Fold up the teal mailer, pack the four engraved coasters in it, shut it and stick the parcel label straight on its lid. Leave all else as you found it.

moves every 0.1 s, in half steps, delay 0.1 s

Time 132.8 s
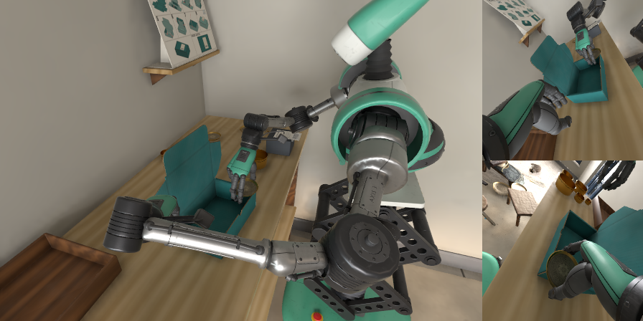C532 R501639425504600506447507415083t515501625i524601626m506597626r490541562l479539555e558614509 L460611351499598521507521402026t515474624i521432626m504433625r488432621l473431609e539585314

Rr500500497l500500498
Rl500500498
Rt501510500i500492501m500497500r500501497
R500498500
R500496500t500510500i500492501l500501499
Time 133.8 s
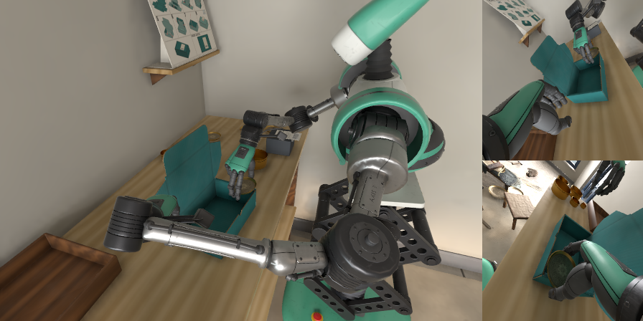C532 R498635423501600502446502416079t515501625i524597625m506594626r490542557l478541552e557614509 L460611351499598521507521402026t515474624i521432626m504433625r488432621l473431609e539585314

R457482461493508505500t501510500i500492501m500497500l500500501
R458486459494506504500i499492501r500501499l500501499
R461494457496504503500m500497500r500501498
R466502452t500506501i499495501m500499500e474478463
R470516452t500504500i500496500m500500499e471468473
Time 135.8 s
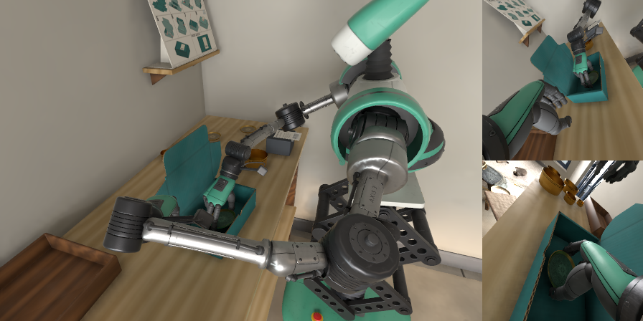C532 R482653404498600497442496419076t515503624i524596625m506594625r490541561l479540556e545604494 L460611351499598521507521402026t515474624i521432626m504433625r488432621l473431609e539585314

R502512501t500503500i500497500m500501500r500501498l500501498e496488505
R501514503t500502500e498492504
Rt501501501i500498501m500501500r500500501l500500501e500498504
Rr500500502
Rt501501501m500501500r500500503l501499502
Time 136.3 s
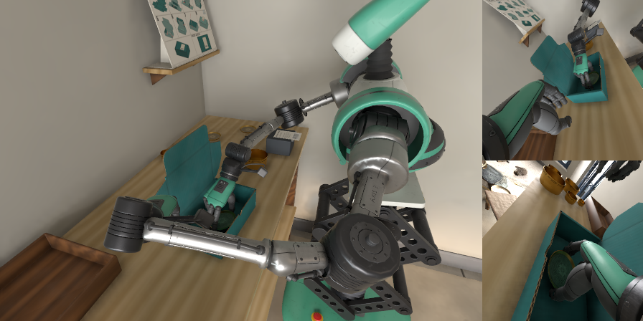C532 R482653404498600498442497419078t515503624i524597625m506595625r490541560l478541555e544602494 L460611351499598521507521402026t515474624i521432626m504433625r488432621l473431609e540585314

Rt501500500i500497500l500499502
Ri500499500r500500501l500500501
Rt500501500i499500500m500499500r500500498l500501499
Rt500499500i500501500m500501500r500500498
Rt500498500i500502500m500502500
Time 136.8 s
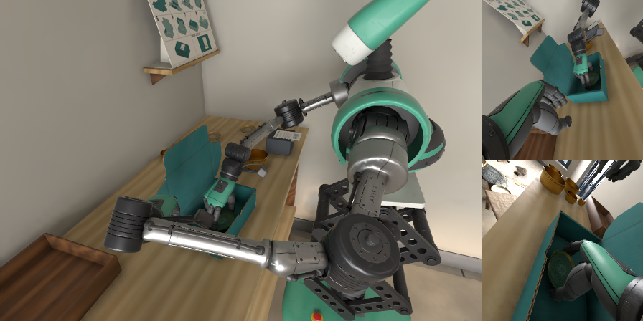C532 R482653404498600498442497419079t515503624i524598625m506596625r490541561l478540556e544602494 L460611351499598521507521402026t515474624i521432626m504433625r488432621l473431609e539585314

Rt500497500i500502500m500503500
Rt500495500i500503500m500503500
Rt500487500i500504500m500508500r500500502l500499501
Rt501482498i500504500m500509500l500499503
Rt501481495i500503499m500507499l501498503
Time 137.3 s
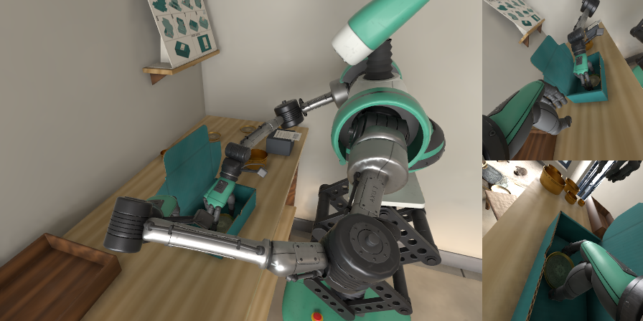C532 R482654403498600498442497419093t514496625i524604625m506604626r490541561l478540556e544602494 L460611351499598521507521402026t515474624i521432626m504433625r488432621l473431609e540584314

Rt501487495m500501500r500500502l501499503
R501508503t501491496l500500502
Ri500503499m500498500r500500502
Rt501500500i500504499r500500502
Rt502504502
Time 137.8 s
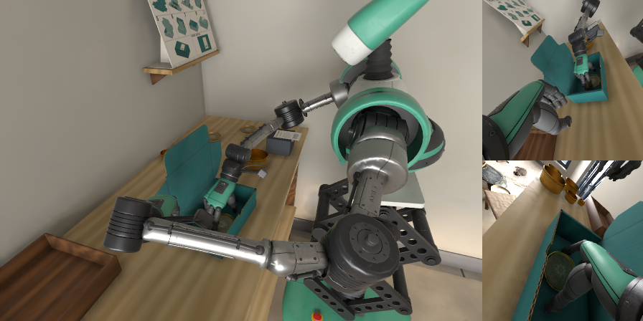C532 R482655404498600497442496419096t516480620i524604625m507608625r490541565l478539559e545602495 L460611351499598521507521402026t515474624i521432626m504433625r488432621l473431609e539584314

Rt502507503r500499501
Rt501509503m500498501
Rt500510503i500499500
Rt500510503
Rt499510503m499498500
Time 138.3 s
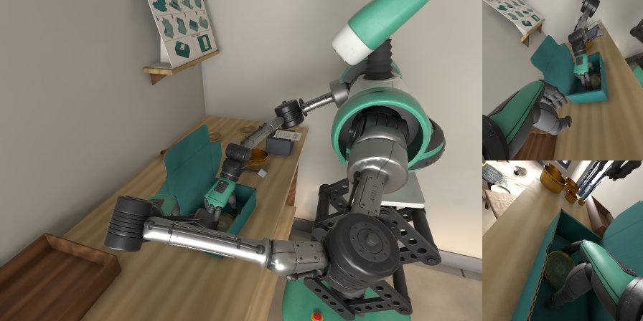C532 R483654404498600498442497419096t516486622i524605624m506606626r490540566l478539559e545602495 L460611351499598521507521402026t515474624i521432626m504433625r488432621l473431609e539584314

Rt499510503
Rt499510502
Rt499508502m500499500
Rt499507501
Rt499505501m501500500
Rt499505500
R498508499497500501500
Rm500501500
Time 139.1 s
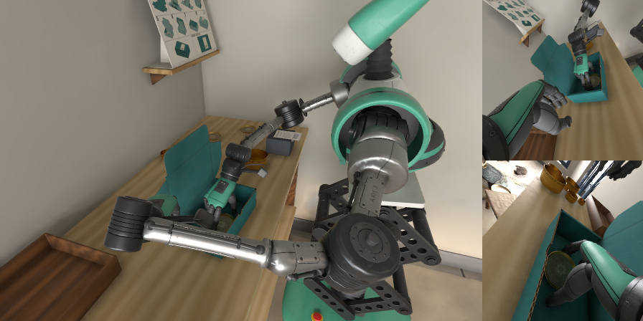C532 R483654404498600498442497419096t516488622i524605624m506605625r490540566l478539559e545602495 L460611351499598521507521402026t515474624i521432626m504433625r488432621l473431609e539584314

Rt499505501
hold
hold
Rm500501500
hold
Rt498506501
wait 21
R498498499
R498482499
R498452499t499502501
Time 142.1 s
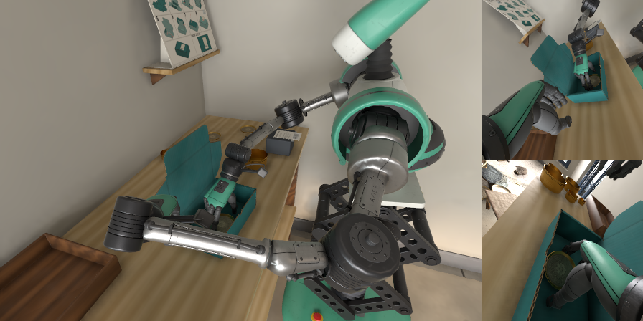C532 R483654404499600498442498419096t514491622i524605624m506607625r490540566l478539559e544602495 L460611351499598521507521402026t515474624i521432626m504433625r488432621l473431609e540585314

R501416498t501497501
R510400507500502500500t501496500
R523400520500506500500t501496500e490456533
R541420540503514499500
R558446559504522495500
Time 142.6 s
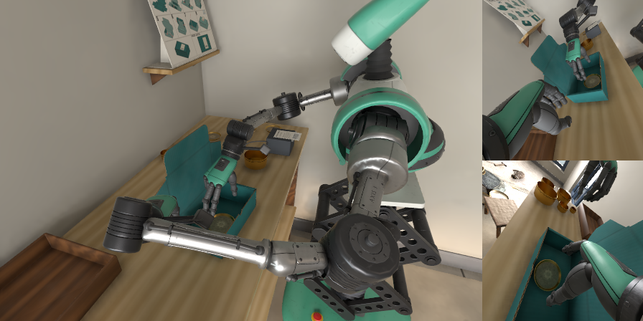C532 R485630407497600497439496421096t514488623i524605624m506607625r490540566l478539559e543593503 L460611351499598521507521402026t515474624i521432626m504433625r488432621l473431609e540584314

R566468574504528495500
R568482584504532495500
R562494592503534495500
R552500599502532496500
R547502601501532498500e558496577
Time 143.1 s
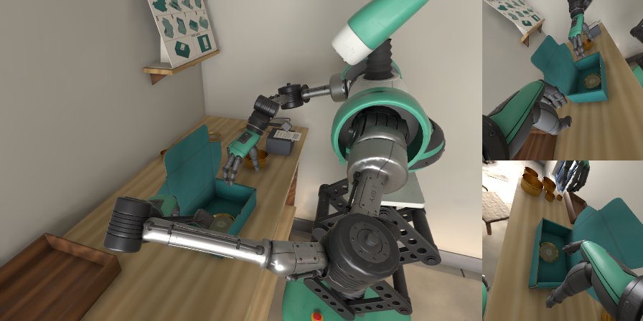C532 R501623426499600499421499439096t515488623i524605624m506607625r490540566l478539559e550593520 L460611351499598521507521402026t515474624i521432626m504433625r488432621l473431609e539584314

R544504602501532498500e563492575
R543504603502534496500e570492570
R543504603502534496500e579490565
R540506604501530498500e588484561
R538506605501526498500e596478558
